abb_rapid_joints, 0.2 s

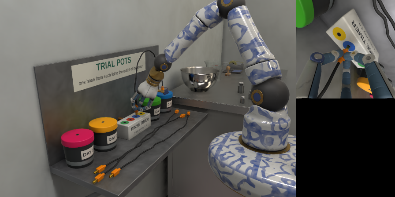R joints 36 28 36 115 -53 16 -72, 595 -50 111, 51 -1 -86, -32 92 -21, 5, tips 0 -14 146, 3 2 141, -11 9 145. Torso joints 534. Base. Camera 1 855 484, 49 -82 -29, -86 -51 -2
MoveAbsJ [36.0,28.1,35.6,115.3,-53.0,15.6,-71.9], vmax, fine, tool0;
g_MoveTo 5.3;
Set_thumb [0.0,-14.3,145.7];
Set_index [3.0,1.9,141.2];
Set_middle [-10.9,9.0,145.1];
Set_torso [534.2];
Set_base [0.0,0.0,0.0];

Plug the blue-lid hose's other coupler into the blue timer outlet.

MoveAbsJ [36.0,29.2,35.9,114.6,-52.6,16.4,-72.5], vmax, fine, tool0;
g_MoveTo 0.0;
Set_thumb [0.0,-1.4,139.1];
Set_index [1.6,1.5,141.1];
Set_middle [-0.9,-6.0,136.4];
Set_base [0.1,0.0,0.0];
